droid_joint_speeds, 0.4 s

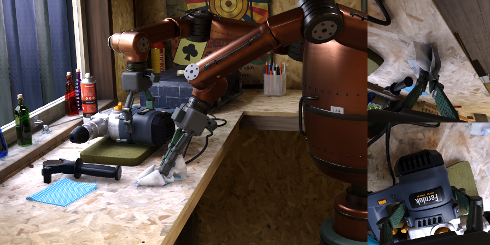R joints 92 68 -87 67 -76 86 -105, 657 -365 87, -2 -1 -100, 84 53 -2, 121. L joints 118 23 -123 69 -76 38 -120, 733 -68 41, 53 -10 -84, 17 98 0, 4. Torso joints 367. Camera 1493 1330 587, -49 -83 -25, -86 51 -3

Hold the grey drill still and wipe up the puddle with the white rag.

[0.00, -0.01, 0.00, -0.01, 0.00, 0.00, 0.00, 0.19, -0.03, -0.02, -0.01, -0.01, -0.03, -0.02, 0.03, 1.00, 0.000]
